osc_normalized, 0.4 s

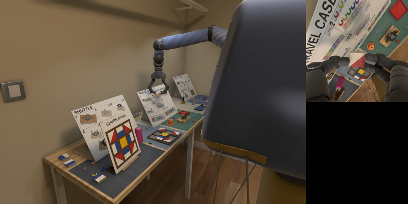R 644 -453 250, 0 0 -100, -90 -43 0, 37, tips 0 -30 159, 15 30 160, -15 29 160. Base. Camera 39 738 579, 46 -84 -29, -88 -48 0

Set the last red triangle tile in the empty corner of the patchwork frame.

[-0.226, 0.489, -0.371, -0.004, -0.009, 0.594, 0.71, 0.000, 0.000, 0.000, 0.000, 0.000, 0.000, 0.000, 0.000, 0.000, 0.000, 0.000, 0.000]
